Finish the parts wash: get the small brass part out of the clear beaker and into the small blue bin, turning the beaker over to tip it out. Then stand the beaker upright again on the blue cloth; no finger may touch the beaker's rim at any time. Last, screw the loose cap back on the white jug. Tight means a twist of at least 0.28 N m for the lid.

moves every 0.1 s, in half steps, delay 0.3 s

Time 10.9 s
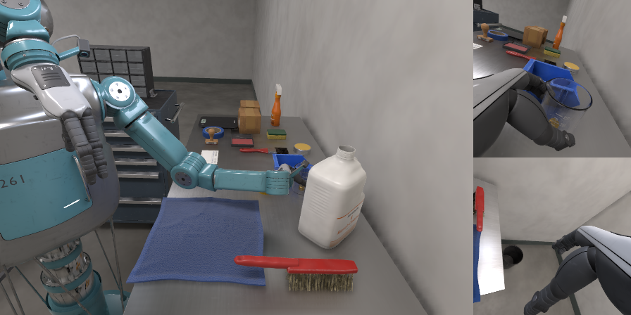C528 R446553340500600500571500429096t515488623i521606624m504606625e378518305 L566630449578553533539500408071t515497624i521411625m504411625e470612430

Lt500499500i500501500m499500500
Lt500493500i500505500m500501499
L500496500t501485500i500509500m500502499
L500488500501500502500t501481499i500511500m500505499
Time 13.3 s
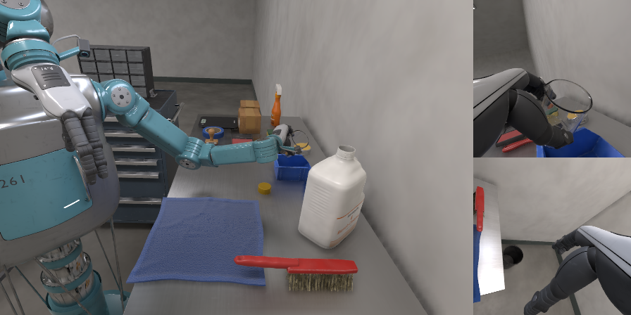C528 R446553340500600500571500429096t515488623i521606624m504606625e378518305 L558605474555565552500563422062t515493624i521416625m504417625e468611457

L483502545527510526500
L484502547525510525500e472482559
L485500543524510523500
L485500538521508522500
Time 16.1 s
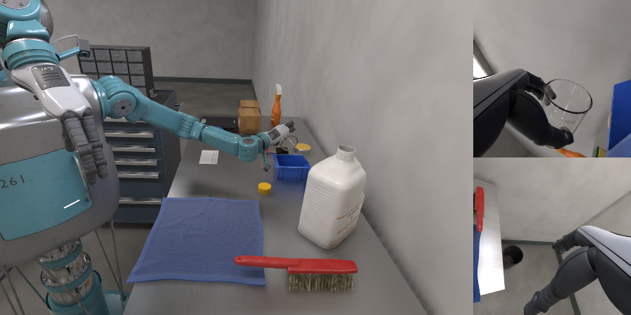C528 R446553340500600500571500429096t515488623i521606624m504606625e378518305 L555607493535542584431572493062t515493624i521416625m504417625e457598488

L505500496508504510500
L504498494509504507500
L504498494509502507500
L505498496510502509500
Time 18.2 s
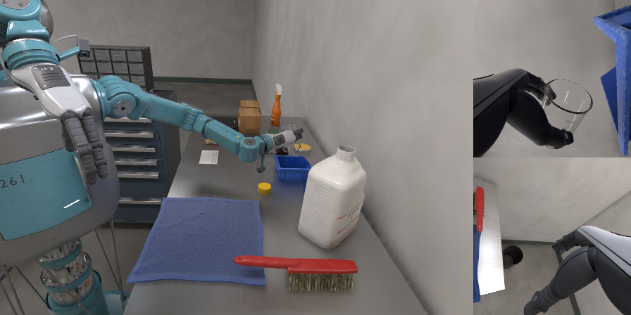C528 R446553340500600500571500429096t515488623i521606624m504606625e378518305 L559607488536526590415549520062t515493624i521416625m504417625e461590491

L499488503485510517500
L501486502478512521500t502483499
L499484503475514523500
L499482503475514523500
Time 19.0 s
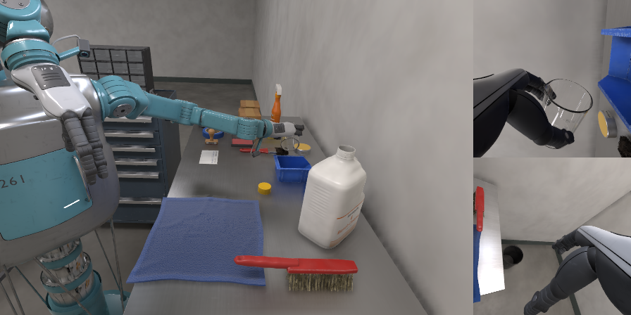C528 R446553340500600500571500429096t515488623i521606624m504606625e378518305 L559604489538551577409534523062t516493624i521416625m504417625e456587496

L489486494474514526500
L476490482474514526500
L462492470475516523500
L447496459473516524500
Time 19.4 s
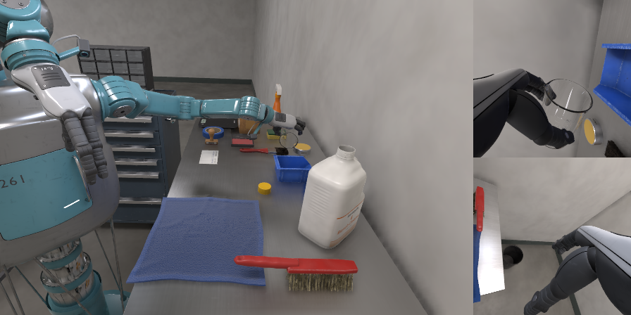C528 R446553340500600500571500429096t515488623i521606624m504606625e378518305 L559601488536571561407523528062t516493624i521416625m504417625e455583498

L437498450474514526500
L430500444474514526500
L430502442474514526500e484508504
L430502442474514526500t499483499
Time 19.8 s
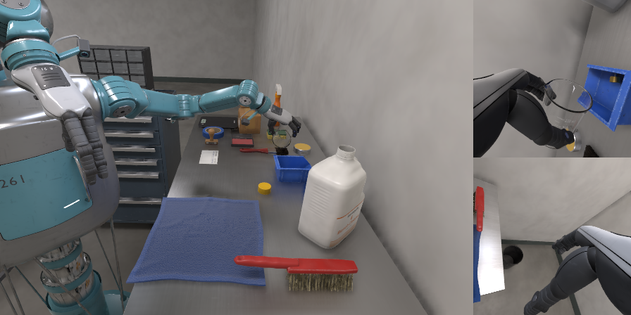C528 R446553340500600500571500429096t515488623i521606624m504606625e378518305 L551600482528586543407512535062t516493624i521416625m504417625e454584499

L428504443474514526500
L428504443474514526500
L430504442474514526500
L432502443474514526500
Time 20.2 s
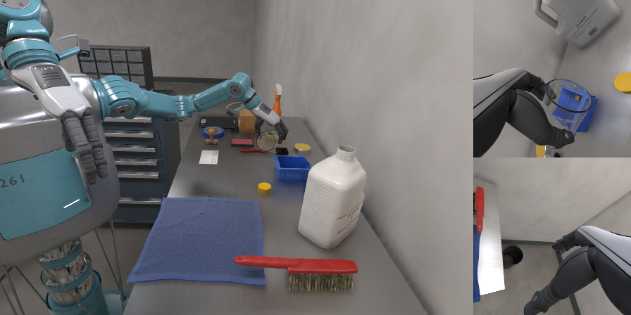C528 R446553340500600500571500429096t515488623i521606624m504606625e378518305 L536601470515596524410503544062t516493624i521416625m504417625e451586500

L430504444474514526500
L430506442474514527500e489512500
L430508442474514527500
L432510441474514526500
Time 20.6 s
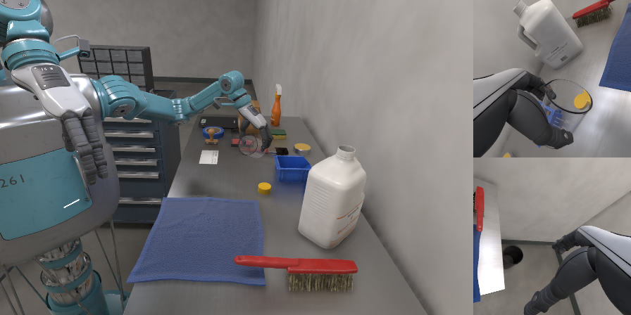C528 R446553340500600500571500429096t515488623i521606624m504606625e378518305 L521601457499600505415497553062t514493624i521416625m504417625e448589499

L432514443474514526500t502483499
L432522443474514526500
L432526443474516526500
L434528442474516526500
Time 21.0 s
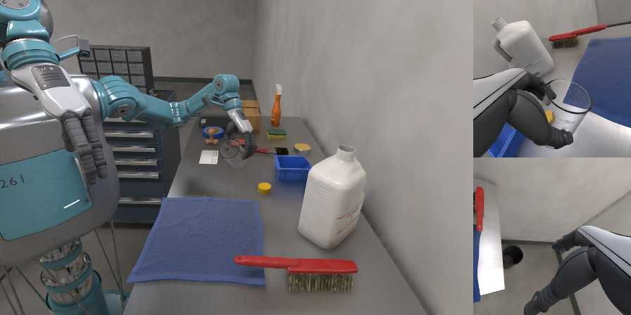C528 R446553340500600500571500429096t515488623i521606624m504606625e378518305 L505603445481597488423493563062t514493624i521416625m504417625e446593498

L435528444474514526500
L435528444474514526500
L433530445474514526500
L436530446474514526500
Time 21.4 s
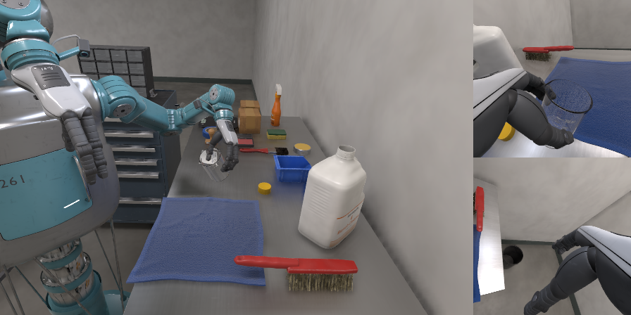C528 R446553340500600500571500429096t515488623i521606624m504606625e378518305 L490607432462589474432492573062t515493624i521416625m504417625e441600496

L439532449475514523500
L451538457478514520500
L463544467481512518500
L477546481484508515500
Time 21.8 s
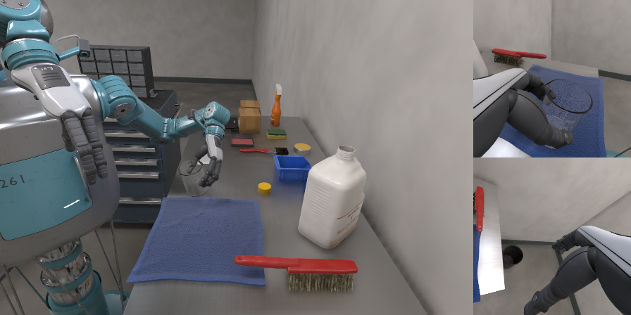C528 R446553340500600500571500429096t515488623i521606624m504606625e378518305 L475613421443574464441494581062t515493624i521416625m504417625e434607492

L490544491489504511500
L497538497
L500528500498502501500
L500516500
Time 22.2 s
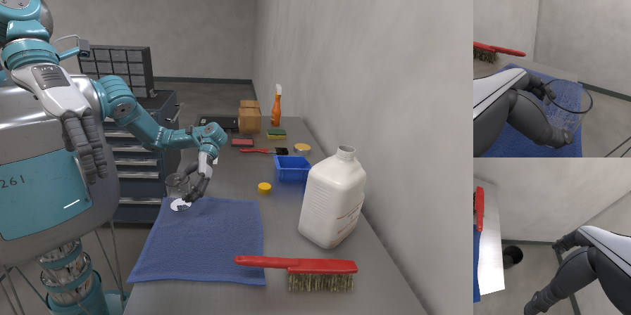C528 R446553340500600500571500429096t515488623i521606624m504606625e378518305 L467621413431560459449499586062t515493624i521416625m504417625e429613488

L500508500
L500504500500500500500
hold
hold
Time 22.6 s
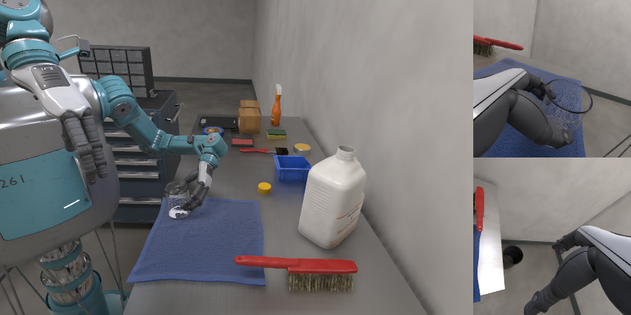C528 R446553340500600500571500429096t515488623i521606624m504606625e378518305 L466627413429557459450500587062t515493624i521416625m504417625e427615486

Lt501487499i499508499m500503500
L500502500t500496500i500503500m500501500
Lt500501500i500499500m500499500
L503500501t500501500i500499500m500499500
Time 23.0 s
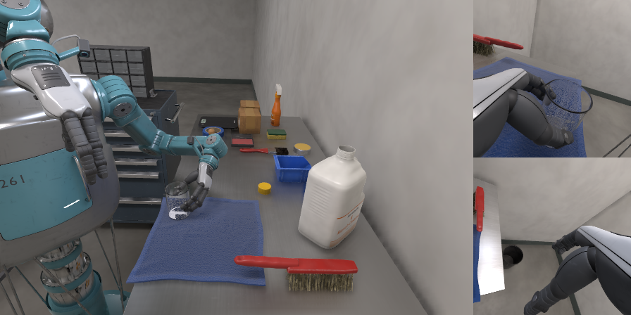C528 R446553340500600500571500429096t515488623i521606624m504606625e378518305 L466628413429557459450500587062t515493624i521416625m504417625e427615486

L509494505t500502500i500498500m500498500
L517486510t500502500i500498500m500497500
L531474518t500505500i500494500m500493500
L544464524t500507500i500491500m500490500
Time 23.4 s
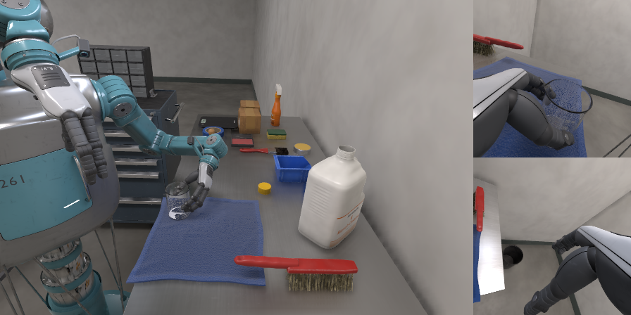C528 R446553340500600500571500429096t515488623i521606624m504606625e378518305 L466628413429557459450500587066t515495624i521414625m504416625e427615486

L555452525503496501500t500505500
L563440523506490500500m500495500
L566430515509482496500i500499500
L569422505513476495500
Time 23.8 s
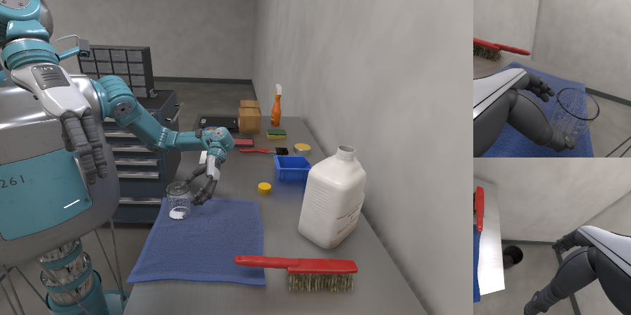C528 R446553340500600500571500429096t515488623i521606624m504606625e378518305 L474622417429557459450500586079t515501624i521406625m504407625e432613487

L569416494517472493500
L569414490519468493500
L570414487518466491500
L570412487518466491500
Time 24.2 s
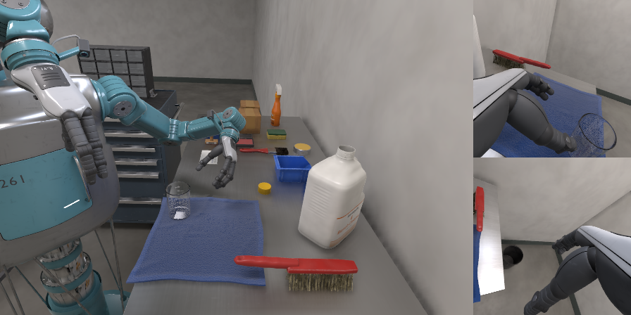C528 R446553340500600500571500429096t515488623i521606624m504606625e378518305 L488607419437562454438495578083t515502624i521404625m504404625e444606489

L570412485519466493500
L570412485519464493500
L570416485519464493500
L572420487518466491500
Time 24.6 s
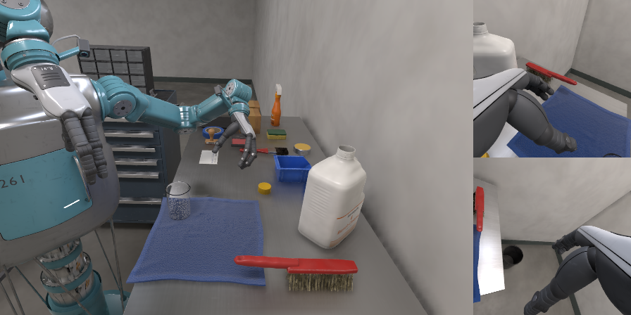C528 R446553340500600500571500429096t515488623i521606624m504606625e378518305 L503589416452572450421489560083t515502624i521404625m504404625e457594492

L580434484520466490500
L586448483520466492500
L595466480519466493500
L601482479518466491500
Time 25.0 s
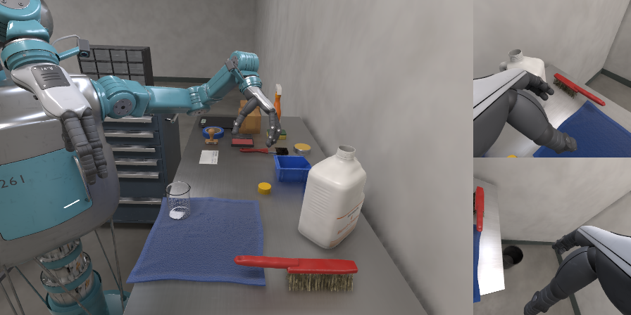C528 R446553340500600500571500429096t515488623i521606624m504606625e378518305 L519572413469581451408488537083t515502624i521404625m504404625e469574491

L606492480520466490500
L608494479520464490500e532408434
R500500500 L609496476518464491500
L607498477518466491500
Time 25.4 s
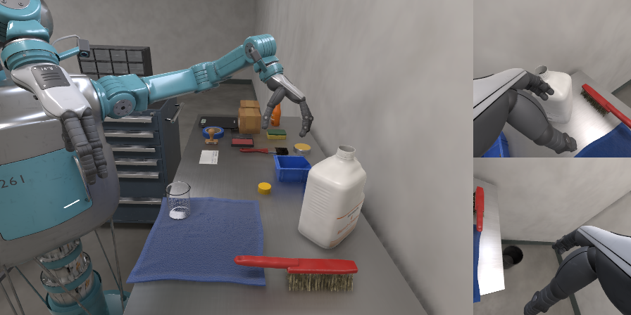C528 R446553340500600500571500429096t515488623i521606624m504606625e378518305 L540566409485589457401489512083t515502624i521404625m504404625e477552485

L598498481519470493500
L584500484515474494500
L562502488510480494500
L540502493507486495500
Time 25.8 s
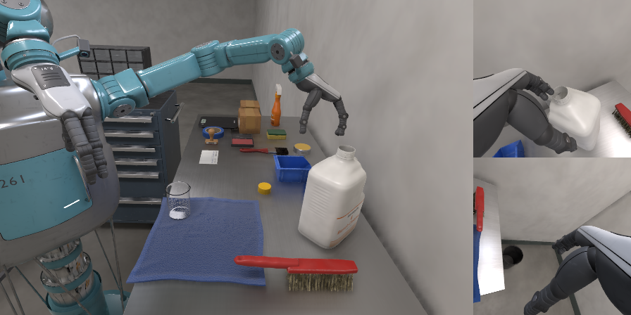C528 R446553340500600500571500429096t515488623i521606624m504606625e378518305 L562564404500595468401495487083t515502624i521404625m504404625e484533468

L519502499
L506502500502498499500
L501502502
hold
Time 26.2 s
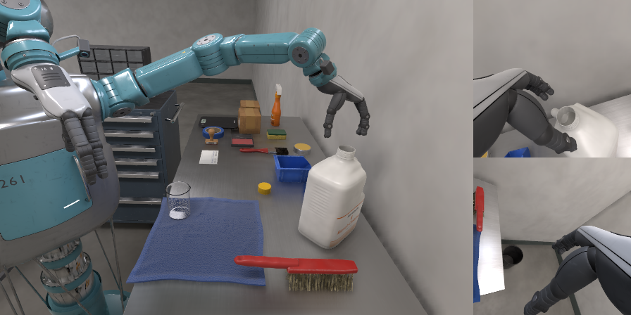C528 R446553340500600500571500429096t515488623i521606624m504606625e378518305 L574564402506597475403499474083t515502624i521404625m504404625e487528451

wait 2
L500506500t500496500i500503500m500503500
L501512497t500491500i500509500m500508500
L502524495t500487500i500512500m500512500
L503532492t500488500i500512500m500512500
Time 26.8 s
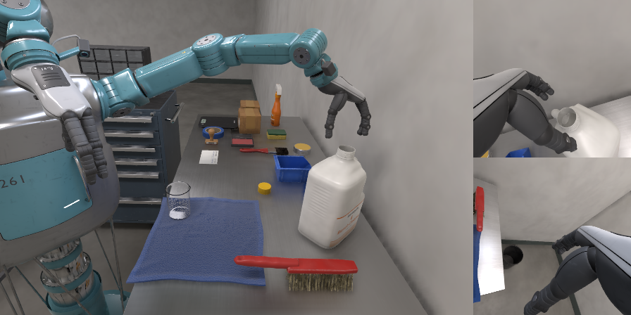C528 R446553340500600500571500429096t515488623i521606624m504606625e378518305 L574564402506597475403500474083t515502624i521404625m504404625e488528449

L503536492t500497500i500501500m500501500
L503532492t500493500i500504500m500502500
L502526493t500497500i500504500m500504500
L500518496i500504500m500503500
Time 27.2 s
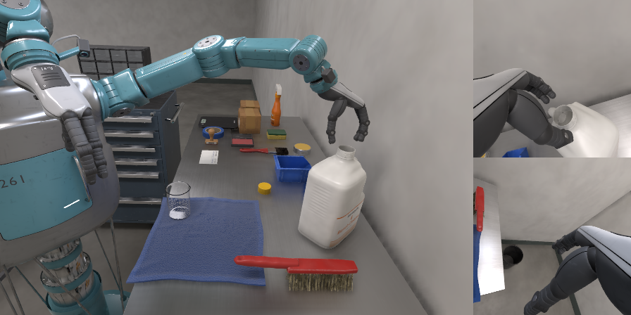C528 R446553340500600500571500429096t515488623i521606624m504606625e378518305 L575568401506597475403500474060t515491624i521416625m504416625e488530449

Lt501491499i500507499m500505499
L500502500t500499500i500501500m500501500
Lt500501500m500501500
hold
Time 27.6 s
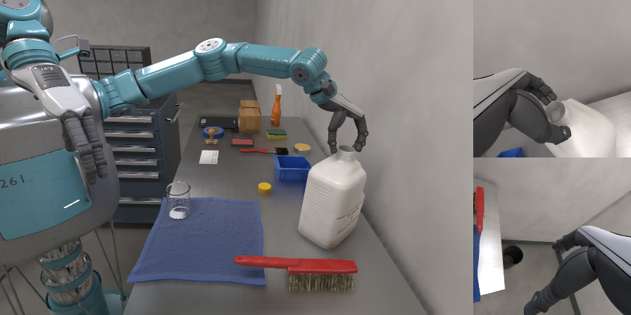C528 R446553340500600500571500429096t515488623i521606624m504606625e378518305 L575574399506597475403500474051t515486624i521420625m504419625e489531449

Li500499500
Lt500495500i500505500m500505500
Lt500495500
Li500505500m500505500
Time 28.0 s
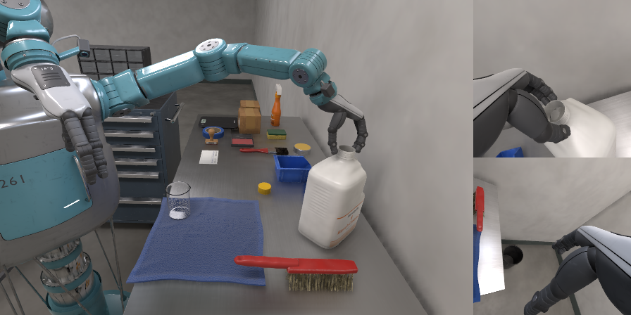C528 R446553340500600500571500429096t515488623i521606624m504606625e378518305 L575574399506597475403500474049t515485624i521421625m504420625e489531449

Lt500496500i500499500m500498500
hold
Lt500497500
Lt500496500
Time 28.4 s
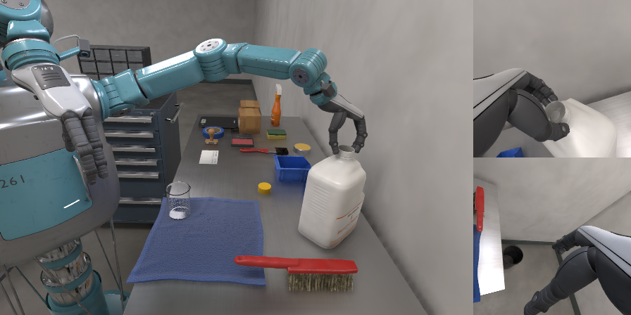C528 R446553340500600500571500429096t515488623i521606624m504606625e378518305 L575574399506597475403500474041t515481624i521425625m504424625e489531449

hold
Lt500496500
Lt500497500
Lt500497500
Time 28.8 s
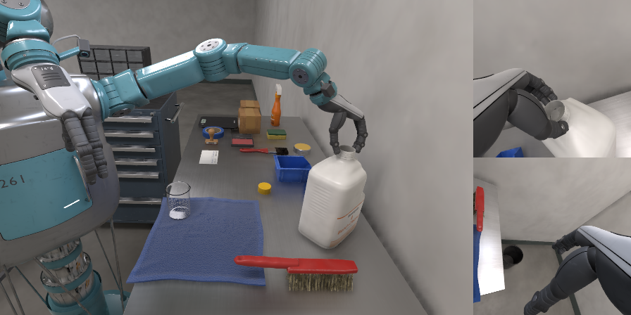C528 R446553340500600500571500429096t515488623i521606624m504606625e378518305 L575574399506597475403500474041t515477624i521422626m504421625e489531449

Lt500497500
Lt500499500i500503500m500501500
Lt500492498i499508499m500504499
Lt501484495i499513498m500507499
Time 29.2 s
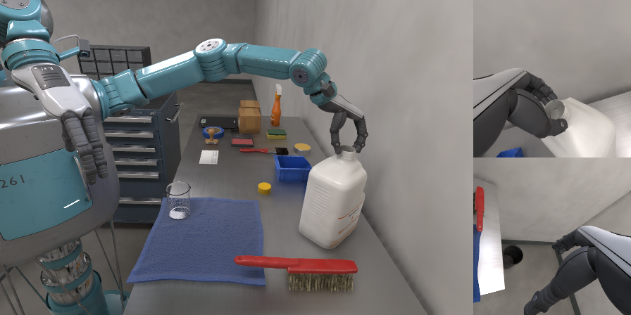C528 R446553340500600500571500429096t515488623i521606624m504606625e378518305 L575574399506597475403500474037t516473624i521422626m504420625e489531449

Lt501481494i499514497m500508498
Li500515497
Lm500508498
L500498500
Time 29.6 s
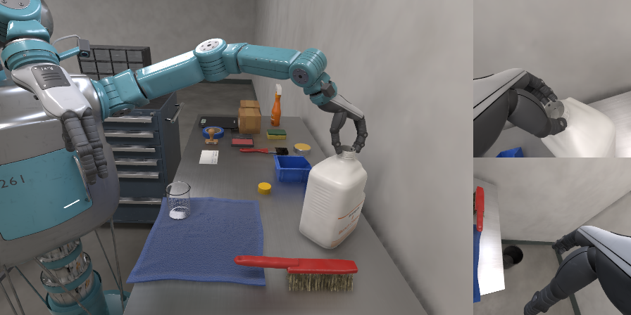C528 R446553340500600500571500429096t515488623i521606624m504606625e378518305 L575574399506597475403500474034t516472624i521423625m504422625e489531449

Lt501482494
hold
hold
L498496501
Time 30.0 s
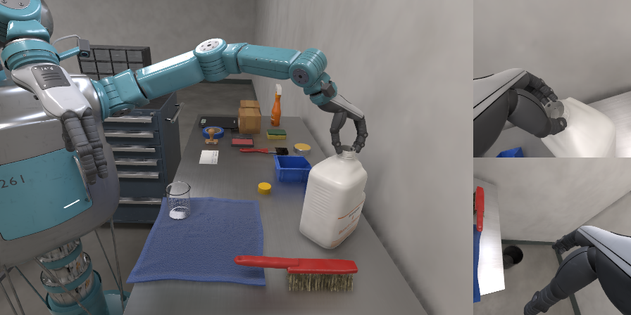C528 R446553340500600500571500429096t515488623i521606624m504606625e378518305 L575574399506597475403500474034t516472624i522424625m504422625e489531449

L497490499
L493484498
L481476495499502498500
L462472491499504498500
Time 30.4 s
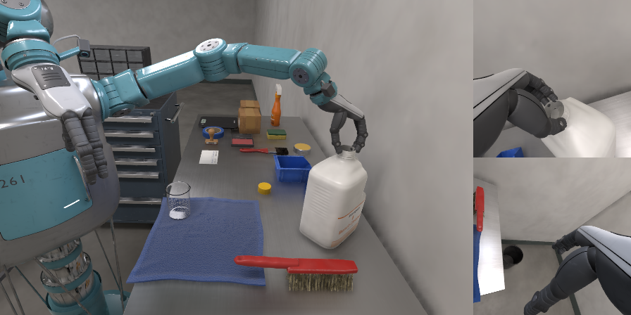C528 R446553340500600500571500429096t515488623i521606624m504606625e378518305 L575574399506597475403500474034t515472624i522424625m504422625e489531449

L443470486500506500500
L426476482501508502500
L415484480500508500500
L408488478500508500500
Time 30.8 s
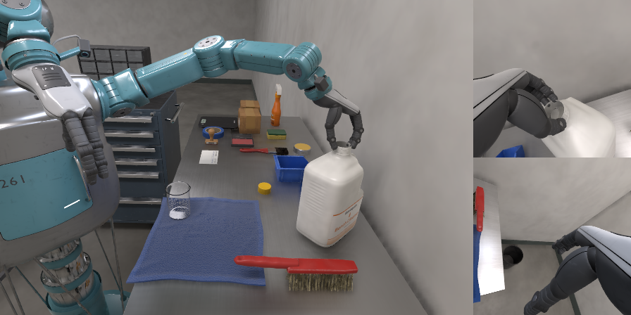C528 R446553340500600500571500429096t515488623i521606624m504606625e378518305 L570570398507597475403500476034t515472624i522424625m504422625e488530452

L403490478500510500500e486506542
L402490476501510502500
L404492476501510502500t503481494i499513498m501507499
L404494476501510502500
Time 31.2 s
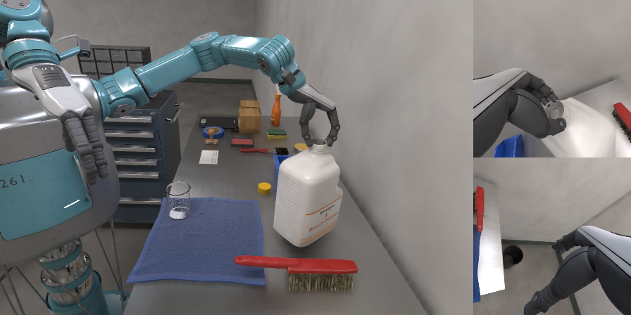C528 R446553340500600500571500429096t515488623i521606624m504606625e378518305 L552568394505597475402501481034t515472624i522424625m504422625e484528461

L404496476499510503500
L405498477499510503500
L405500477500510500500
L405502477500510500500
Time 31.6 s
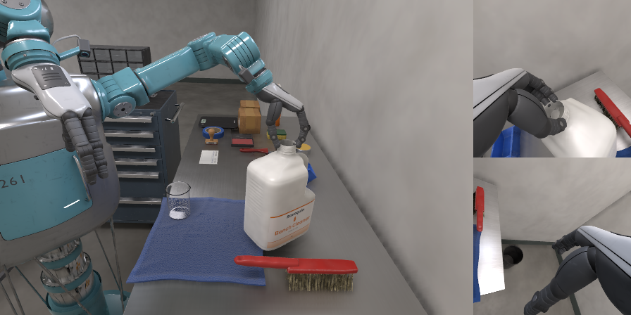C528 R446553340500600500571500429096t515488623i521606624m504606625e378518305 L532567389503597475401500488034t515472624i521424625m504422625e482528468

L407502477501510502500
L419506480501508502500
L435512483501506502500e500488489
L453514489501504502500e504498490
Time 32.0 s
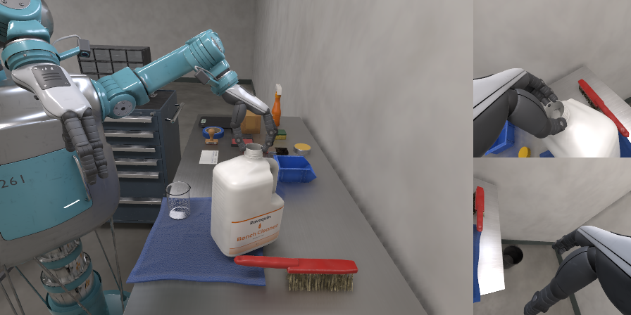C528 R446553340500600500571500429096t515488623i521606624m504606625e378518305 L512568385502597474400500495034t516472624i521424626m504422625e480527469

L472516494e504500494
L488514496500502500500
L497510499
hold
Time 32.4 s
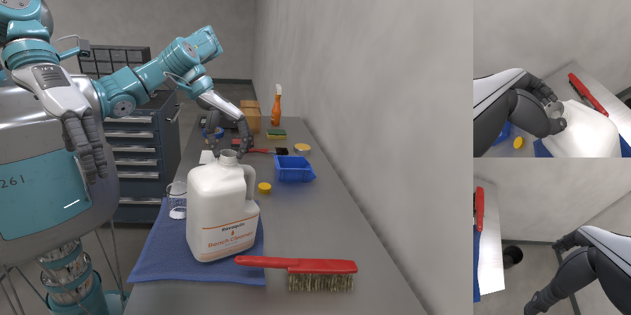C528 R446553340500600500571500429096t515488623i521606624m504606625e378518305 L499571382500597475400500499034t516472624i521424626m504422625e480524467

hold
L498500501
hold
hold
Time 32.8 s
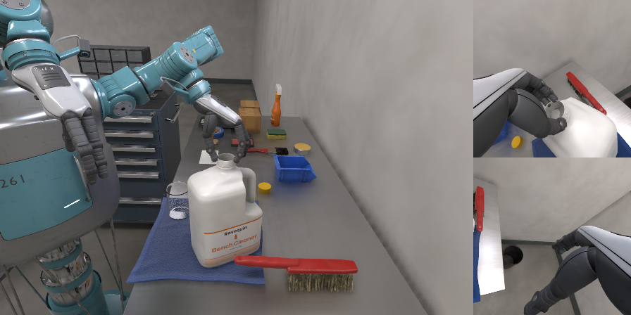C528 R446553340500600500571500429096t515488623i521606624m504606625e378518305 L499573381500597474400500500034t515472624i521424625m504423625e480524467

hold
Rt500497499i500504498m500502499
Rt499489495i500513494m500508496
Rt499482489i500523486m500517489
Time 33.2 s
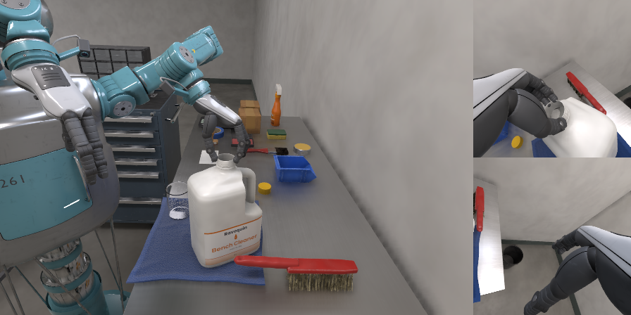C528 R446553340500600500571500429096t515488623i521606624m504606625e378518305 L499573381500597475400500500034t515472624i521424625m504423625e480524467

Rt501480486i500521485m500518487
Rt502485488i500514488m500512490
Ri500508491m500509492
Rt498497497i500503496
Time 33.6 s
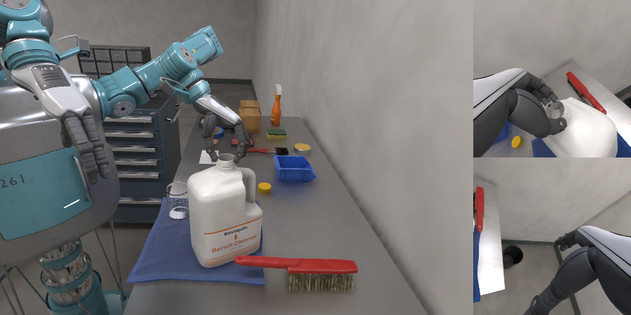C528 R446553340500600500571500429096t514474616i521621617m504618619e378518305 L499573381500597475400500500034t515472624i521424625m504423625e480524467

Rm500504497
R501500502t499503502i500495504m500498503 L500502500t502486496i499510498m500505499
R505504507503502497500t501503501i500495503m500499501e499496503 Lt501495499i500503500m500502500
R510510513506502493500t501511507i500490506m500495502e497494503 Lt500501500i500499500m500499500
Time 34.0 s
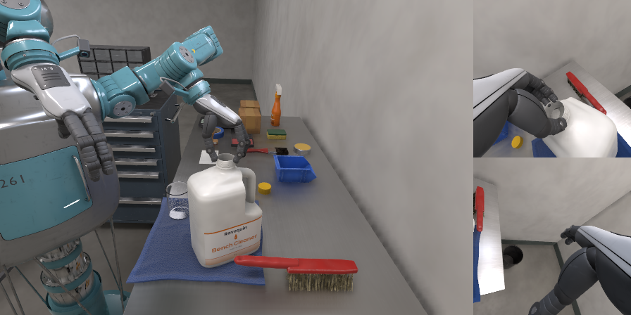C528 R446553340500600500571500429096t515464607i521631607m504629609e378518305 L499573381500597475400500500034t515472624i521424625m504423625e480524467

R520520522510504487500t501502502i500498501m500499500e499496503 Lt500501500i500498500
R528526532515508479500t500507504i500494503m500496502e507506502 L501498502t500501500i500498500m500498500
R536534542520510475500t500496498i500503498m500500501e514518499 L500490504t500502500i500498500m500497500
R541540548523510471500t500502502i500498502m500499501 L500480506t500507500i500495500m500494500
